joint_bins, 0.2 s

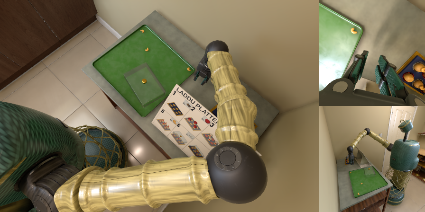R joints 131 37 31 95 122 61 28, 792 -323 110, 1 -1 -100, 8 -100 1, 31. Torso joints 598. Base. Camera 327 -379 930, 25 15 -96, 63 -78 4

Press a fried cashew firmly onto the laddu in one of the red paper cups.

124 120 138 133 125 125 116 71 128 128 128 128
